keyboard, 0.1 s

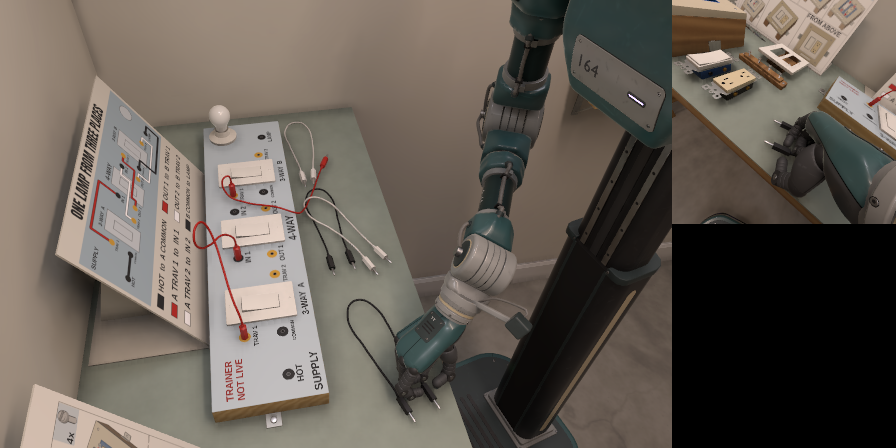R 147 792 399, 10 97 -22, -90 -1 -44, 8, tips 18 30 106, 18 63 108, 7 43 74, -10 40 66, -21 39 60. Base. Camera 787, 1 72 69, 100 -1 0

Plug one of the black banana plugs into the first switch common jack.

> x4 index 0 -4 0
